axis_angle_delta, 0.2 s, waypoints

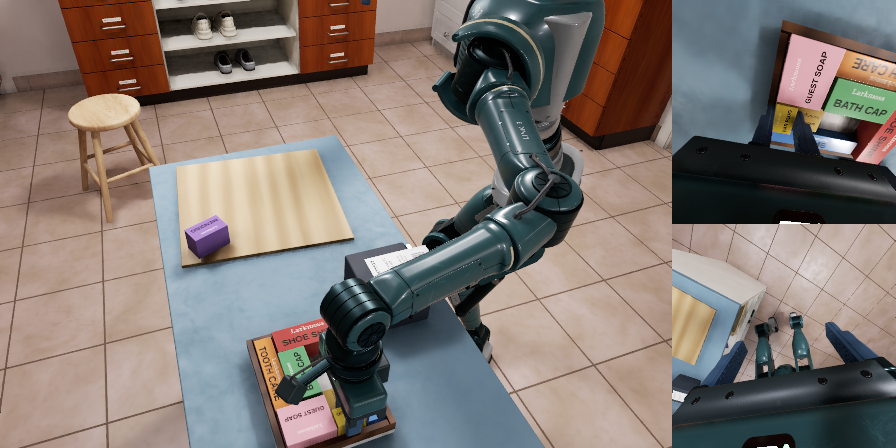R 404 -102 1165, 0 0 -100, 0 -100 0, 110. L 30 759 905, 0 0 -100, 75 -66 0, 25. Base. Camera -123 1100 1560, 35 -67 -65, -88 -47 1

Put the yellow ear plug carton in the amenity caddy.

right position: 0.0 0.0 0.0
left position: 0.0 0.0 -0.1; gripper: 4.0
base: 0.0 0.0 0.0
